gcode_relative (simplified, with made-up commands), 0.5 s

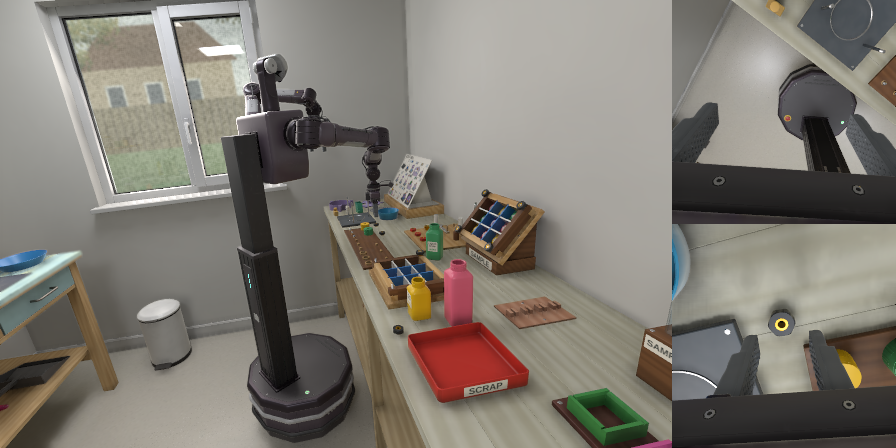R 527 -71 70, 0 -1 -100, -63 -78 1, 42. L 443 257 406, 0 0 -100, 0 -100 0, 110. Base. Camera -640 -1281 552, 57 76 -30, 78 -62 -10

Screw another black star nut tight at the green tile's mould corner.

T1 G91 G1 X0.9 Y2.1 Z-29.5 A0.5 B0.0 C-0.5 S41.9
